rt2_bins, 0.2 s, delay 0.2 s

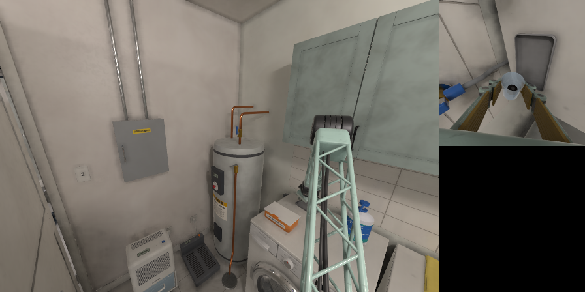R 469 -985 74, 32 -70 -63, 31 71 -63, 55. Base. Camera 55 155 775, 78 -57 -27, -59 -81 0

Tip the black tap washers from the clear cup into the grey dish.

0 125 129 125 130 99 124 187 128 128 128
